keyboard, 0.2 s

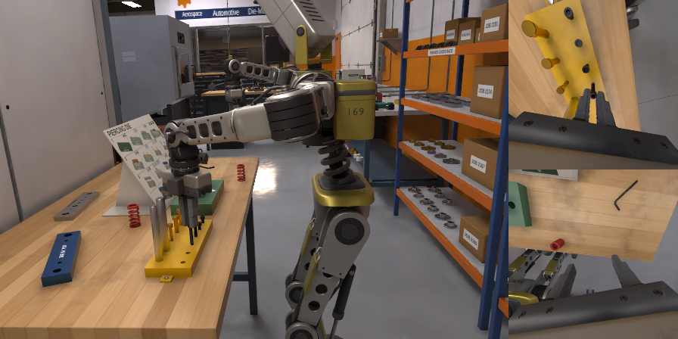R -88 200 1590, 0 100 0, -27 0 96, 66. L -166 341 852, 0 100 0, 83 0 -56, 12. Base. Camera 1283, -1 25 97, 100 4 0

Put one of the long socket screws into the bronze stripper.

L> a1 r31 w9 x12
